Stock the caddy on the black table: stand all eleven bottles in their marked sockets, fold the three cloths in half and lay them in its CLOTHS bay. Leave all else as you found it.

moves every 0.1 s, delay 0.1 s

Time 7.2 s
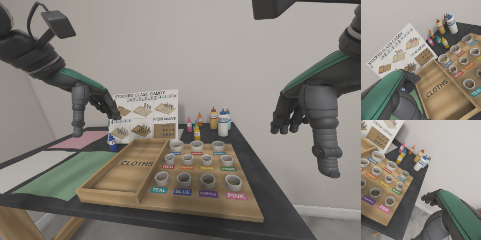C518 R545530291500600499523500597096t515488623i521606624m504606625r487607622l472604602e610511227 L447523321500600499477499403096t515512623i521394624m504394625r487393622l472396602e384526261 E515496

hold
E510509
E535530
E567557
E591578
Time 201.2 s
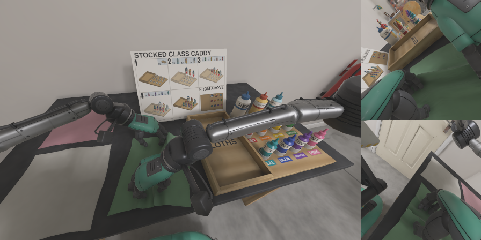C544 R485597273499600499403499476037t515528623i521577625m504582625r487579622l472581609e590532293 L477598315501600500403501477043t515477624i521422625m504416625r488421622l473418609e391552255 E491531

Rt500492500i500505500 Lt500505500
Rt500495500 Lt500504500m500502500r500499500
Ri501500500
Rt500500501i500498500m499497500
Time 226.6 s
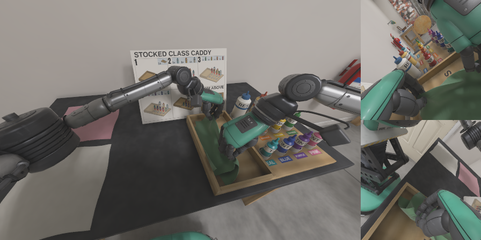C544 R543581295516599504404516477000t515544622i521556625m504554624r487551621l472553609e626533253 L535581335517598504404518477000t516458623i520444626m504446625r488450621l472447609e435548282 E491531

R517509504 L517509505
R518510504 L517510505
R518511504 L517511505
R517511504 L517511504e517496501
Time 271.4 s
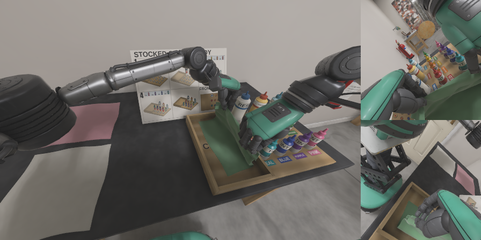C544 R554569294517598505404518476000t516541623i521555625m504554624r487551622l472553609e628533245 L546566335525597506406525477000t513460625i521449626m504449626r487453622l472451610e440534284 E491531

R519502504501500494500 L517501504502500491500
R518505503501500495500m500497499r500499500 L516504504502500491500
R512511502500500496500i500491497 L511510502501500493500
R506516501500500498500t501512495 L505514501
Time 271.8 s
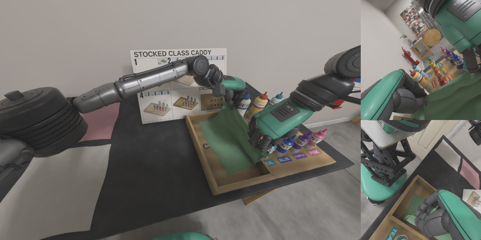C544 R562570295524597507406525477000t516541623i521556625m504555624r487551622l472553609e629533242 L553567337536593508410537478000t513460625i521449626m504449626r487453622l472451610e443539284 E491531

R501514500500500501500i499490497l500499500 L500513500500500501500
R498509499500500503500m500496499 L496508499500499504500e499493501
R492504497499500505500r500499500 L489503497499499508500
R486500496498500507500t501513495 L482499496497500510500
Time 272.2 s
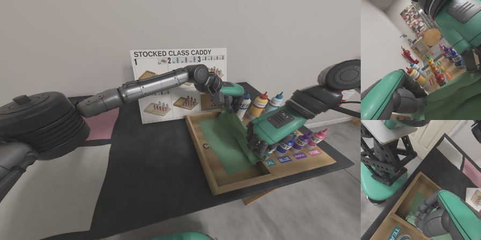C544 R562576295522597506406523477000t516540623i521555625m504554625r487550622l472552609e629534240 L552572336534594508409535477000t513460625i521449626m504449626r487453622l472451609e444541284 E491531

R484499496498500508500t501514495 L480499496497500511500
R484501496498500508500l500499500 L481502496497500512500
R486505496498500508500 L483506496497500512500
R487509496499500508500i500490496m500496498 L485510497497500511500
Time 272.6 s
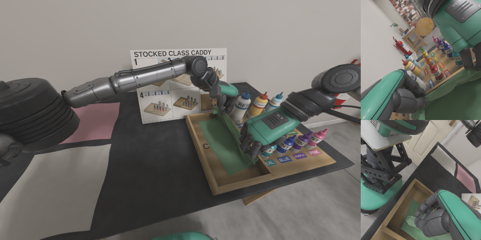C544 R555576294511599503404511476000t516541623i521555625m504554625r487550622l472551609e629534241 L544573334517598504405518476000t513460625i521449626m504449626r487453622l472451609e442535284 E491531

R487511496499500508500r500499500 L487512497498500511500
R488511497498500509500 L489513497498500511500
R490511497498500510500 L490514498497500511500
R492511498498500509500 L491515499497500511500
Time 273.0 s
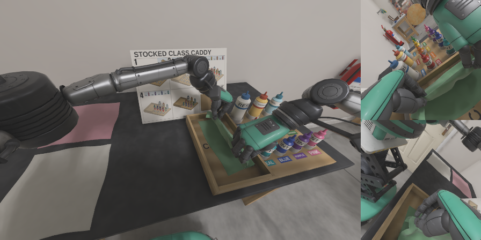C544 R549581292498600500403498476000t516541623i522555625m503554625r487549622l472551609e629534240 L538579333502600500403502476000t513460625i521449626m504449626r487453622l472451609e442532284 E491531

R494508498498500507500 L493512498498500509500
R496505498499500505500 L496508499499500506500
R497503499 L498504499e503496500
R499501499
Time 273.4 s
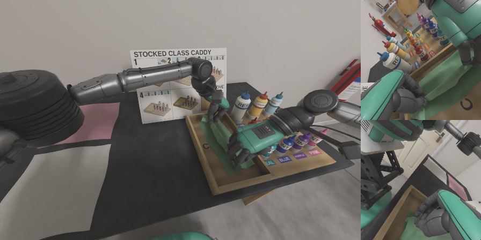C544 R547584291489599498404489476000t516541623i522555625m503554625r487549622l472551609e629535239 L535583332490599497403490476000t513460625i521449626m504449626r487453622l472451609e446532284 E491531

hold
hold
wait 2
R498500499499500505500 L498500500499500503500
R497500499498500509500 L496500499499500506500
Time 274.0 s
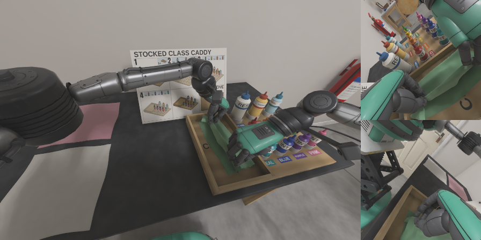C544 R546584291489599498404489476000t516541623i522555625m503554625r487549622l472551609e629535239 L535583332490599497403490476000t513460625i521449626m504449626r487453622l472451609e446531284 E491531

R497500499497500511500 L495500499498501507500
R497500499497500512500 L495500499498501507500
R496500498497500513500 L495501499498500508500
R496500498497500512500 L494501499498500508500m500507496
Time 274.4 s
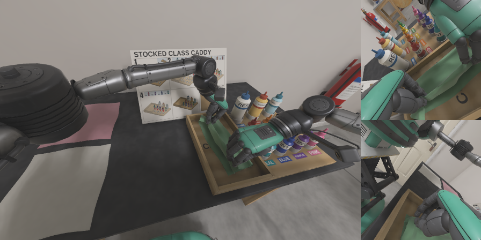C544 R544584291474596494407473477000t516541623i522555625m503554625r487549622l472551609e629535237 L533584332481598495405480478000t513459625i521449626m504448626r487453622l472451609e449529284 E491531

R496500499498500510500 L495500499499500507500
R497500499499501507500 L496500499499500505500
hold
R500500499499500501500
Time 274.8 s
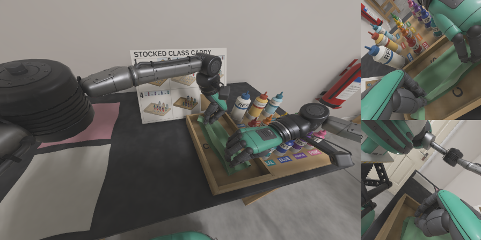C544 R542584290460591491411459478000t516541623i522555625m503554625r487549622l472551609e630535237 L530584331471595493407470478000t513459625i521448626m503449626r487453622l472451609e453528284 E491531

hold
hold
R502501500501500496500 L502501501501500498500
R504502501503500491500 L504502501502500495500
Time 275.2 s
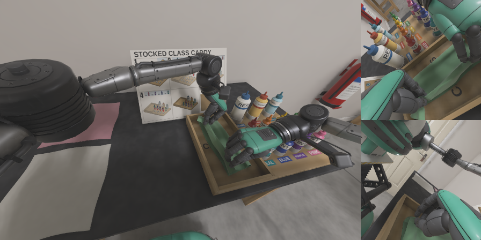C544 R542584290459591490412458479000t516541623i522555625m503554625r487549622l472551609e630535237 L530584331471595492407470478000t513459625i521448626m503449626r487453622l472451609e453528284 E491531

R505503501503500488500 L504504501502500492500
R506503501503500487500 L505505501502500491500
R506504501503500487500 L505507502502500491500
R506505501503500487500 L505507502502500490500
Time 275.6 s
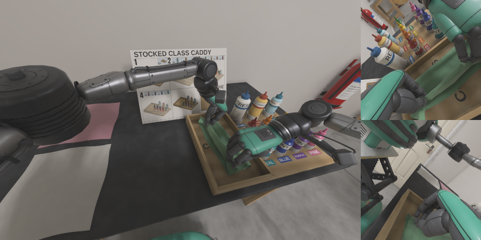C544 R545586291474596494406473477000t516541623i522555625m503554625r487549622l472551609e630535237 L532586332480598495405480477000t513459625i521449626m503449626r487453622l472451609e449531284 E491531

R506506501503500488500 L505507501502500490500
R505506501503500488500 L504507501503500490500
R504505501502500490500 L504507501502500492500
R503504500502500493500 L503505501501500494500
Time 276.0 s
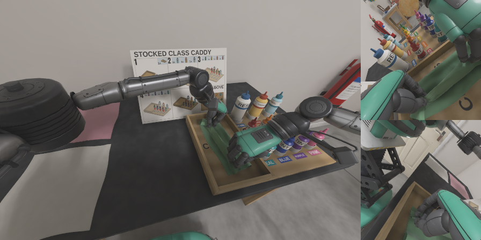C544 R548588292492600499403492476000t516541623i522555625m503554625r487549622l472551609e629534239 L535589332495600499403494477000t513460625i521449626m503449626r487453622l472451609e444536284 E491531

R502503500501500496500 L502502500501500496500
L500500500
hold
hold
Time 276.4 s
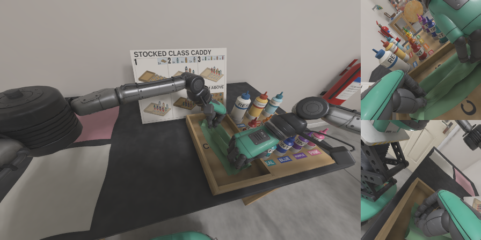C544 R549590292499600501403499476000t516541623i522555625m503554625r487549622l472551609e629534240 L536590333501600500403501477000t513460625i521449626m503449626r487453622l472451609e442538284 E491531

R499494499 L500495500
R498488498 L500488500
R496481498 L498480499
R493475497 L496474498
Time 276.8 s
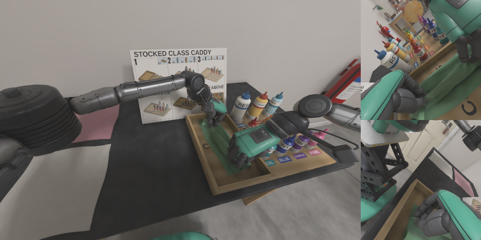C544 R549587292498600501403499476000t516541623i522555625m503554625r487549622l472551609e629534240 L536588333501600500403501477000t513460625i521449626m503449626r487453622l472451609e442537284 E491531

R490470496 L493470498
R487468495 L491468497499500501500
R482467495 L487467496e489482498
R478468494 L483467495500500500500e484482497
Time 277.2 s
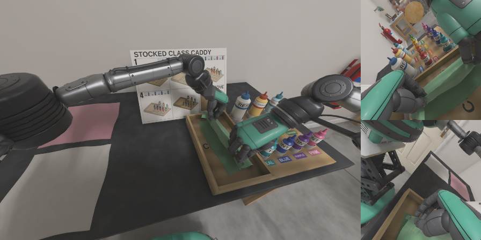C544 R545575290499600501403499476000t516541623i522554625m503554625r487549622l472551609e629534242 L534576332500600500403500476000t513460625i521449626m503449626r487453622l472451609e439532284 E491531

R475470493 L478470494e481485496
R472474492 L475473492
R470482491 L473482491
R469491491 L472491492
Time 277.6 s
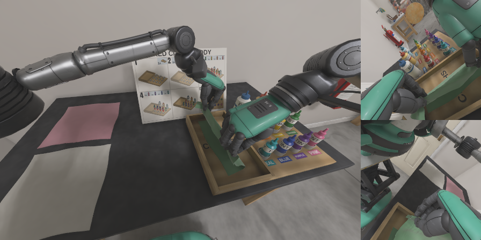C544 R535563287499600501403499476000t516541623i522554625m503554625r487549622l472551609e626532251 L525563329500600500403500476000t513460625i521449626m503449626r487453622l472451609e430525282 E491531

R467497491 L470497492
R465501490e485495529 L467501491
R464502489e484494529 L465502489
R463503488e479494531 L464502489
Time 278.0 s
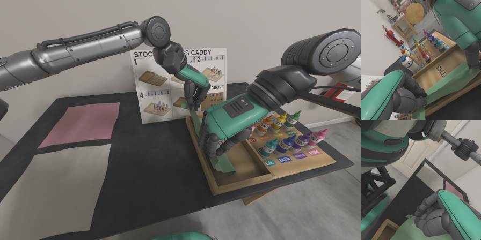C544 R520561283499600500403499476000t516541623i522555625m503554625r487549622l472551609e620531264 L512561325500600500403500476000t513460625i521449626m503449626r487453622l472451609e418526277 E491531

R464504488e476495531 L464504490
R465504490e474496530 L465504491
R467508490e474496527 L467508491
R468512490 L469512491e476505482
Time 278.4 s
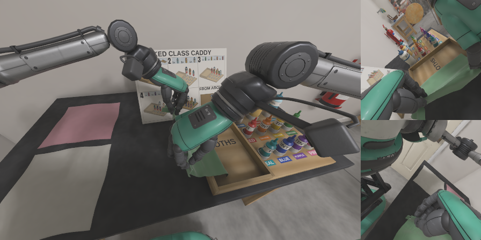C544 R505562278499600500403499476000t516541623i522555625m503554625r487549622l472551609e611528277 L497563321501600500403501476000t513460625i521449626m503449626r487453622l472451609e405528270 E491531

R469517491500500500500 L469516491
R470520492 L469518492
R470523492 L470522492
R471524491 L471523492
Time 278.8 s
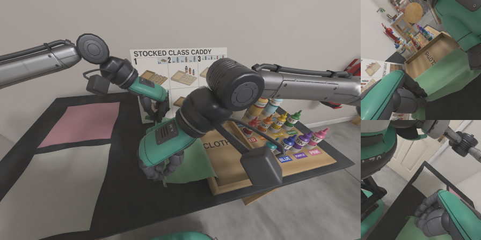C544 R492569273500600499403500475000t516541623i522555625m503554625r487549622l472551609e599528288 L483569317501600500403501476000t513460625i521449626m503449626r487453622l472451609e394532261 E491531

R472524492500501501500e472505516 L471523493499500501500
R472523493499501502500e473505513 L471522493499500502500
R472523493499500504500e475509511 L472522493499500504500
R473523493500500505500 L473522493499500505500
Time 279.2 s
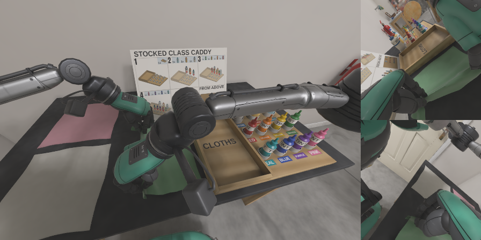C544 R479579270499600498403498476000t516541623i522555625m503554625r487549622l472551609e586530295 L470579313500600499403499476000t513460625i521449626m503449626r487453622l472451609e387536252 E491531

R475524493500500505500 L474524493499500505500
R476523494499500505500 L476522494499500504500
R481520496499500504500 L480519495499501504500
R487514497500500503500 L486513496
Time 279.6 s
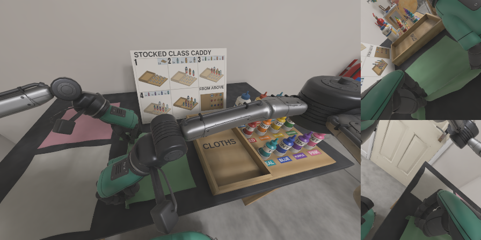C544 R468589266492600497403492476000t516541623i522555625m503554625r487549622l472551609e576536299 L459589310493600498403493476000t513460625i521449626m503449626r487453622l472451609e383539246 E491531

R493508499500501502500 L493506498
L498501500500500501500
R501500500
hold
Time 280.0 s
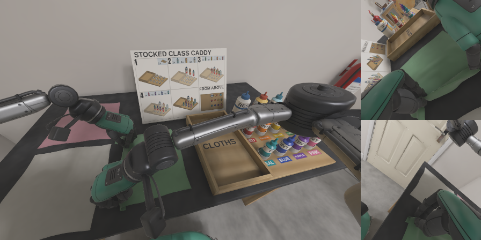C544 R464592266489599496403489476000t516541623i522555625m503554625r487549622l472551609e572540300 L455593309491600497403490477000t513459625i521449626m503449626r487453622l472451609e382540244 E491531

hold
Ri498491497 Lm501506497
Rt500505498i499498499m501502500r500506500l499506501 Lt503489495i500504498m501499498r499493501l499494501
Rt500489500i500511500m501512500r500516501l498516501 Lt502508499i500488501m501490500r498477503l498485501
Rt500478501i500515500m501516500r499526501l499522500 Lt502519500i500478500m501479501r498472501l499475500
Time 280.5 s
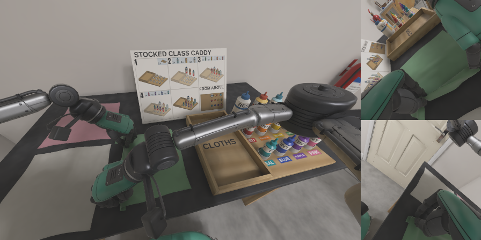C544 R464592266489599496403488476000t515541623i521555626m504554625r487550622l472552610e573540299 L455593309490599497403490477000t513460625i521449626m503448626r487452622l472449610e382540244 E491531

Rt500478501i500519500m500518500r501518500l501518499 Lt502524500i499478499m500483500r501483499l501482499
Rr501508498 Lt500516500i500486499m500489499r502493498l501490499
Rr501504499l501506499 Li500494499m500493499r502496498l502494499
Lr501497499
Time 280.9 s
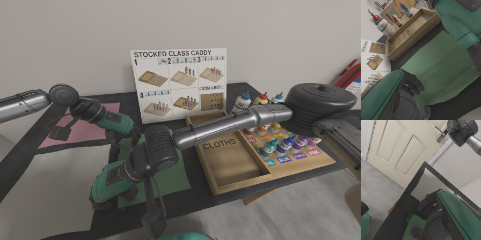C544 R464592266489599496403488476039t515519624i521574625m504574625r488573622l472575609e573540299 L455593309490599497403490477039t515481624i521426626m504429626r487427623l471426610e382540244 E491531

Lm500498500
hold
Ll500499500
R500498500 L500498499
R500495500 L501496500
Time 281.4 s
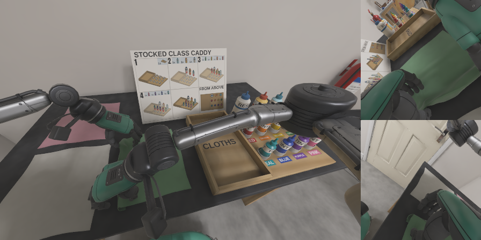C544 R464592266489599496403488477043t515518624i521576625m504576625r488576622l472578609e573540299 L455593309490599497403490477044t515483624i521424625m504424625r488424622l473422609e382540244 E491531

R501491500 L501492500
R502488501 L502488501
R506487504501500499500 L505486504500499499500
R510487507501500498500 L509487507500498497500e504494508
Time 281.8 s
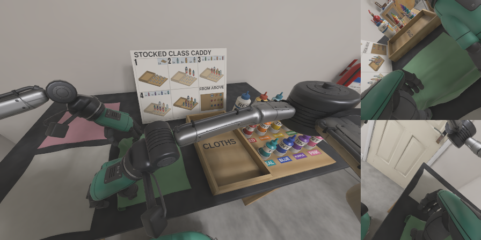C544 R464589266489599496403488476043t515518624i521576625m504576625r488576622l472578609e573538299 L455590309490599497403490477044t515483624i521424625m504424625r488424622l473422609e382539244 E491531

R515489510500500497500e514488497 L513489511501498496500
R519493512500500496500 L515493513501498496500
R520498513501500496500 L516498514501498496500
R519504513501499496500 L515504513501498496500
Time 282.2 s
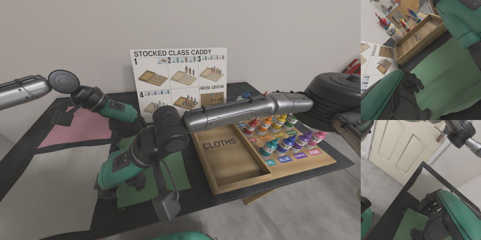C544 R470584270493600497403493477043t515518624i521576625m504576625r488576622l472578609e579533298 L461585314495600498403495474044t515483624i521424625m504424625r488424622l473422609e385537248 E491531

R516509511501500497500 L513509511502498496500
R513513508500500497500 L510513509
R508512505 L506513506501499498500
R504509503500500499500 L504511503
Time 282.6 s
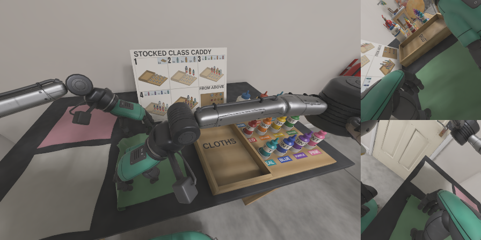C544 R478588275498600499403497476043t515518624i521576625m504576625r488576622l472578609e585534296 L466588319500600499404500472044t515483624i521424625m504424625r488424622l473422609e387540252 E491531

R502505501 L502507501
hold
hold
hold
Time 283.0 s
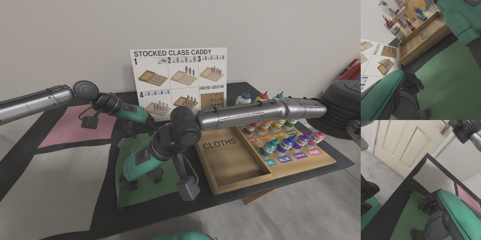C544 R479590276498600499403498476043t515518624i521576625m504576625r488576622l472578609e586536295 L468591320501600500404501471044t515483624i521424625m504424625r488424622l473422609e388541253 E491531

R499504500 L499503499
R498508500 L498508499
R498510499501500499500 L498510499
R499509499 L499509499500501500500
R500507500 L499507500
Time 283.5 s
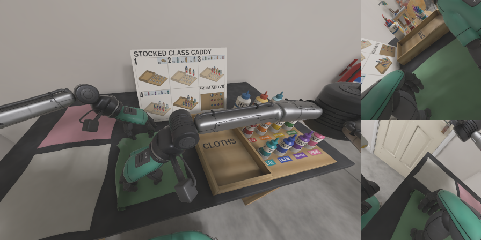C544 R478593276499600499403499476043t515518624i521576625m504576625r488576622l472578609e585537296 L467594319501600500404501471044t515483624i521424625m504424625r488424622l473422609e388542253 E491531

R500506500 L500506500
R500505500 L500504500
R500503500 L500503500
Rm500500501
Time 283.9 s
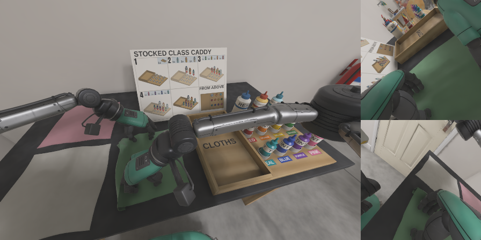C544 R478596276499600499403499476043t515518624i521575625m504576625r488576622l472578609e584538296 L467597319501600500404501472044t515483624i521424625m504424625r488424622l473422609e388543252 E491531

hold
Rt500500501 Lt500499500
hold
Rt500503500i500498500m500498500r500497500l500496500 Lt500497500i500502500m500503500r500503500l500503500
Rt500508500i500493500m500492500r500491500l500490500 Lt500491500i500508500m500508500r500509500l500508500
Rt500513500i500489500m500488500r500487500l500488500 Lt500488500i500511500m500512500r500512500l500512500
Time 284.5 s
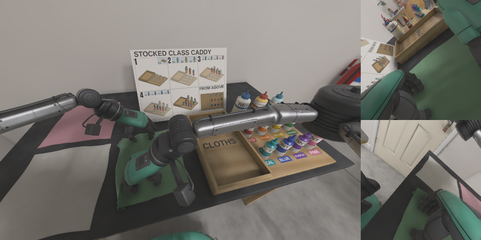C544 R478596276499600500403499476042t515518625i521574625m504575625r488574622l472576609e584538296 L467597320501600500404501472042t515482624i521425625m504425625r488426622l473424609e388544253 E491531

Ri500490500m500500499r500494500l501494500 Lt500487500i500511500m500511500r500505500l500507500
Rt500506499i500498500m500498499r500496499l501497500 Lt501492498i500502499m500502499r500504500l500505500
Rt501514496i500496499m500495499r500496500l500496500 Lt502485496i500506498m500503498r500506500l500506500
Rt502520494i500493498m500492499r500496500 Lt502481494i500508498m500505498r500507500l500506500
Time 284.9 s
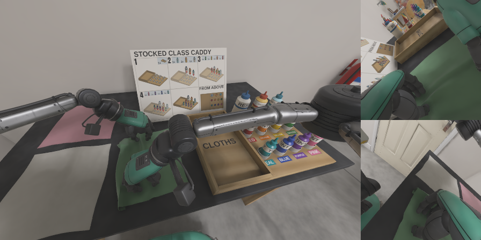C544 R478596276499600500403499476028t515524625i521565625m504570625r488564622l473566609e584538296 L467597320501600500404501472021t515472624i521436625m504435625r488435622l472434609e388543253 E491531

Rm500494499l500498500 Lt501485496
Ri499493498m500497499l500499500
Ri499495499m500497500r500498500l500499500 Li500502499m500502500r500502500l500502500
Rt500502500i500496499l500498500 Lt500498500i500503500
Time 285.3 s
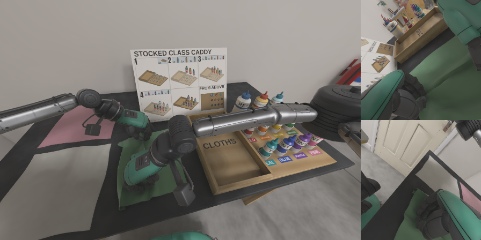C544 R478596276499600499403499476002t517543619i521559623m504562624r488561622l472563609e584538296 L467597320501600500404501472000t516457620i521442623m504441623r488441622l472439609e388544253 E491531

Rt498488505i501504502m500501502r500502500l500502500 Lt500500501i500502500r500502500l500502500
Rt498490504i500504502m500501501r500499500l500499500 Lt499503502i500500501m500500501r500502500l500502500
Rt499499501i500499500m500499500r500497500l500497500 Lt499504502r500502500l500502500
R500502500t500506499m500498500r500496500l500496500 Lt499505502r500502500l500502500
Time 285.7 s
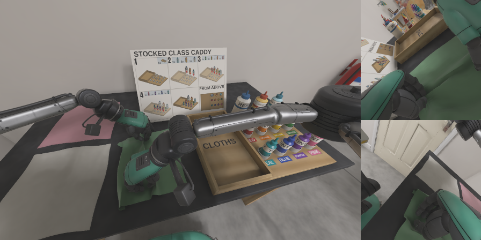C544 R478596276499600500403499476010t515536623i521559624m504562625r488560622l472562609e584538296 L467597320501600500404501472002t516459622i521443624m504442624r488444622l472442609e388544253 E491531

Rt500503499i500499500 Lr500502500l500502500
Rt500499500r500498500l501498500 Lt500503501i500499501
R500500500500500500500t500497501i500501501
Rl500499500 Lm500501500r500501500
Ll500501500
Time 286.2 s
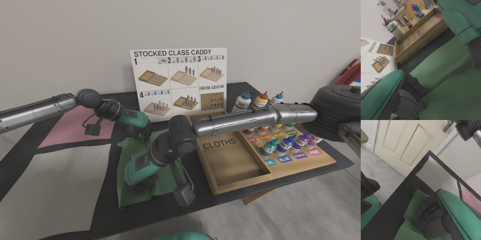C544 R478596276499600500403499476006t515538623i521557625m504560625r488556622l473558609e584538296 L467597320501600500404501472005t515463623i521443625m504442625r488446622l472444609e388544253 E491531

Ri500501500r500499500l500499500
Rt500501500m500499500 Li500499500
R500500500i500501500 L500500500
R500497500t500497501i500503501m500502501r500503500l499503501 L500497500t500504501i500496501m500497501r500496500l500496501
R500493500t500488501i500511501m500509501r500508500l498512501 L499493500t500512501i500489501m500489501r500489500l499489501
R500492500t500482501i500516501m500513500r500519500l500517500 L499492500t500517501i500484501m500488501r500484500l499481500
